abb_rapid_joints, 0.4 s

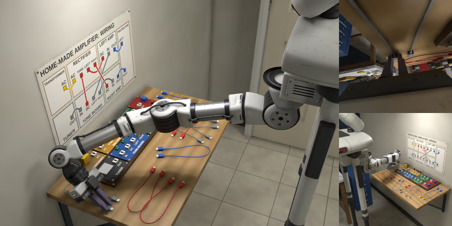R joints -11 81 -99 36 122 -106 48, 695 338 16, -66 -1 -75, 2 -100 0, 13. Torso joints 679. Base. Camera 150 935 959, 36 -72 -59, -90 -43 -3
MoveAbsJ [-11.2,81.2,-98.9,36.4,122.3,-106.4,48.1], vmax, fine, tool0;
g_MoveTo 12.9;
Set_torso [678.8];
Set_base [0.0,0.0,0.0];

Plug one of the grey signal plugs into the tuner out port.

MoveAbsJ [-8.0,82.6,-99.1,42.7,122.5,-103.9,51.7], vmax, fine, tool0;
g_MoveTo 0.0;
